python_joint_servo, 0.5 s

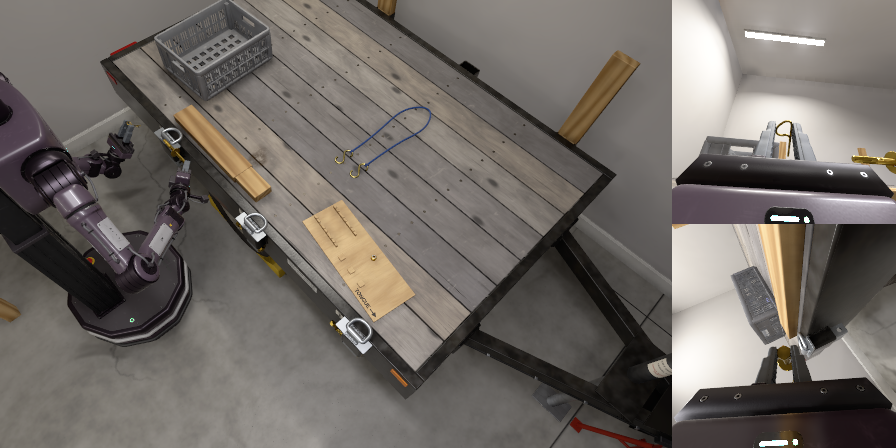R joints -1 58 -50 110 6 11 144, 436 -90 833, 62 75 -23, -37 2 -93, 18. L joints -23 -1 1 74 -19 87 -17, 374 206 849, 67 0 74, 0 -100 0, 23. Torso joints 720. Base. Camera 120 -1176 2246, 35 33 -88, 73 -68 4
right.servo_j([-0.015, 1.015, -0.874, 1.926, 0.109, 0.191, 2.510])
right.gripper.move(0.018)
left.servo_j([-0.406, -0.009, 0.026, 1.290, -0.326, 1.523, -0.300])
left.gripper.move(0.023)
torso.move(0.720)
base.move(0.000, 0.000, 0.000)

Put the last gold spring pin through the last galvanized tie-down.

right.servo_j([-0.012, 1.010, -0.878, 1.920, 0.112, 0.198, 2.511])
right.gripper.move(0.000)
left.servo_j([-0.402, -0.008, 0.026, 1.284, -0.321, 1.525, -0.295])
left.gripper.move(0.000)
torso.move(0.675)
